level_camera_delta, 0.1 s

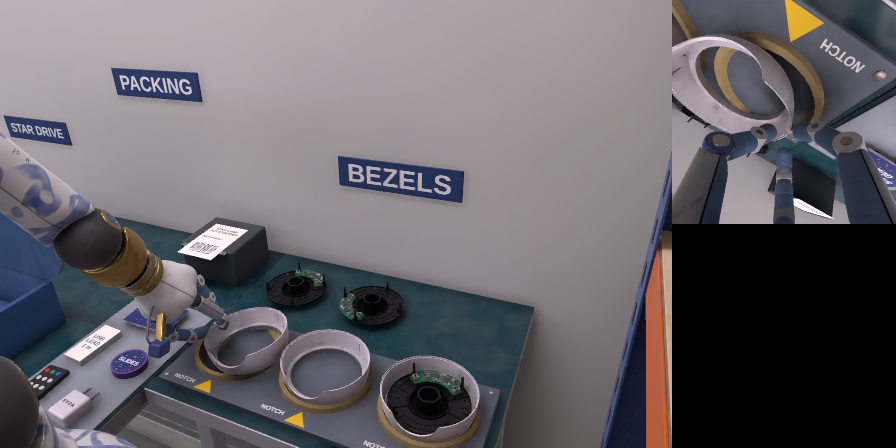R -219 503 660, 36 83 42, -86 12 50, 21, tips 0 -18 146, 17 10 146, -16 10 146. Base. Camera 557, -3 47 88, 100 6 0

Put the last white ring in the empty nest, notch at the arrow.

R501505499500500500492t500505500i496498500m504498500 B500500500
